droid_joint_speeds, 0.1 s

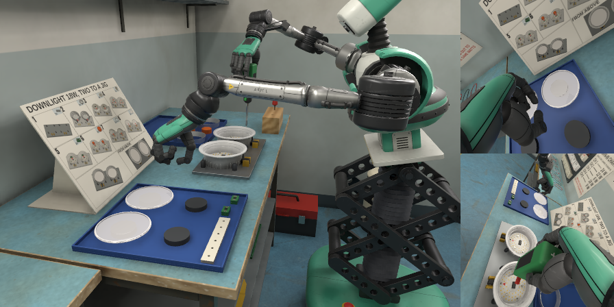R joints 123 38 -86 100 115 -65 -9, 487 7 1042, -1 3 -100, 28 96 3, 36, tips 14 22 124, 19 72 125, 4 73 125, -12 63 121, -27 68 109. L joints 135 82 -119 94 80 -58 25, 575 477 904, -1 0 -100, -98 -18 1, 4, tips 17 -33 106, 18 -61 108, 7 -43 74, -10 -40 66, -21 -39 60. Torso joints 158. Base. Camera 263 1178 1229, 22 -91 -36, -97 -24 0

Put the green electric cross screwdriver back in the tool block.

[-0.05, 0.66, 0.13, 0.36, 0.03, -0.25, -0.13, 0.79, 0.000, 0.000, 0.000, 0.000, 0.000, 0.000, 0.000, 0.000, 0.000, 0.000, 0.000, 0.000, 0.000, 0.000, 0.000, -0.02, -0.02, -0.02, -0.02, 0.00, 0.03, 0.00, 0.96, 0.000, 0.000, 0.000, 0.000, 0.000, 0.000, 0.000, 0.000, 0.000, 0.000, 0.000, 0.000, 0.000, 0.000, 0.000, 0.006, 0.000, 0.000, 0.00]
